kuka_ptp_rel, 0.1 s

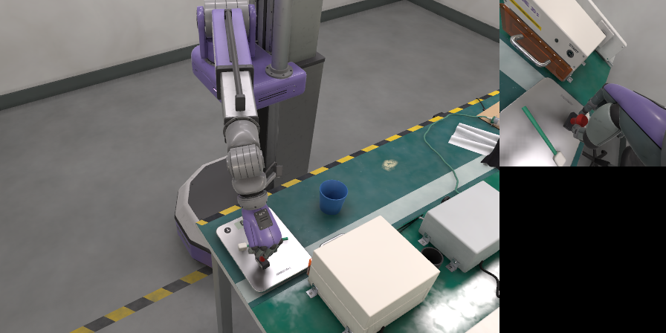R joints -65 88 162 10 -61 -30, 322 662 78, 7 -16 -99, 0 99 -16, 1, tips 15 32 122, 16 64 122, 7 32 70, -8 29 64, -17 31 56. Torso joints 580. Camera 655 1140 894, -38 -62 -69, -86 52 1

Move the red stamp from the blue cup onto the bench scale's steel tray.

PTP_REL {A1 0.00, A2 -0.05, A3 -0.1, A4 0.01, A5 0.05, A6 -0.01}
GRIP(0.0)
